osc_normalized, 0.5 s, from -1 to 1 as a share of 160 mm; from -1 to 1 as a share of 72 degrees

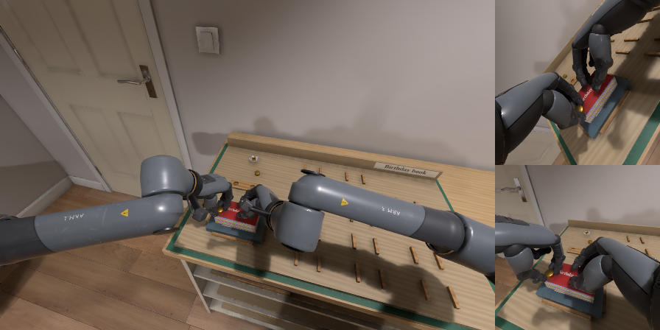R 457 25 93, 14 60 -79, 97 -23 0, 14, tips 17 32 124, 25 62 124, 6 62 125, -13 40 66. L 461 88 89, -1 0 -100, -80 60 0, 13, tips 16 -31 124, 25 -60 125, 6 -60 124, -13 -40 66. Base. Camera 132 2 559, 73 2 -68, 3 -100 0

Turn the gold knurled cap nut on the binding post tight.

[0.000, 0.000, 0.000, 0.000, 0.000, 0.000, 0.69, 0.000, 0.000, 0.000, 0.000, 0.000, 0.000, 0.000, 0.000, 0.000, 0.000, 0.000, 0.000, -0.002, 0.010, -0.002, 0.004, 0.000, -0.668, 1.00, 0.000, -0.021, -0.012, -0.006, 0.012, -0.004, 0.000, 0.016, -0.005, 0.000, 0.000, -0.022, 0.000, 0.000, 0.000]
